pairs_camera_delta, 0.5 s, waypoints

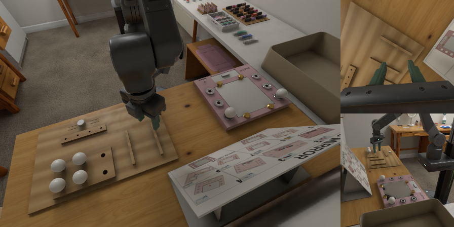R -66 23 486, 3 59 81, 83 44 -35, 48. Base. Camera 553, -3 -59 -81

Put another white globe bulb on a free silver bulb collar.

position x=-127 y=+38 z=-19 rotation rx=-1.2 ry=-23.5 rz=-31.7 | base forward=+0 left=+0 turn_left=+0.0
